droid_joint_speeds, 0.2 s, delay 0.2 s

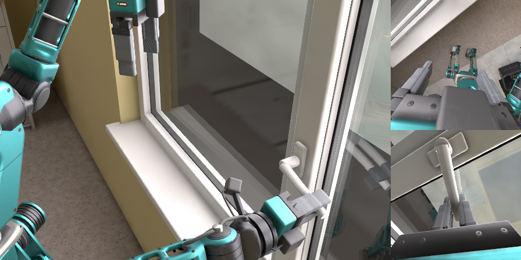R joints 78 4 -74 46 -40 12 -144, 716 103 1044, 63 77 -4, 23 -14 96, 17. L joints 159 25 -125 80 -33 105 -138, 373 160 1252, 0 0 -100, 0 -100 0, 94. Torso joints 138. Camera 676 -483 1551, -25 80 -54, 96 29 0

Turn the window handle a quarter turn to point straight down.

[-0.21, -0.04, 0.14, 0.09, 0.21, -0.07, 0.27, 1.00, 0.01, 0.01, 0.00, 0.01, 0.00, 0.00, 0.00, 0.00, 0.000]
